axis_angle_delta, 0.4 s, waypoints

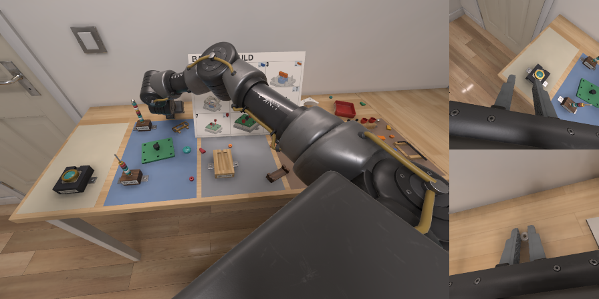R 792 -243 16, 65 -38 -66, -50 -87 0, 14. L 522 260 257, 69 0 -73, 0 -100 1, 30. Base. Head -35 48. Camera 114 -45 491, 54 -39 -75, -58 -82 0

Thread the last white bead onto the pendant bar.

right position: -5.1 4.9 5.0; rotation: 0.20 0.00 0.98 9.8; gripper: 0.0
left position: 0.0 0.0 0.0; rotation: 0.11 -0.51 -0.85 0.3
base: 0.0 0.0 0.0
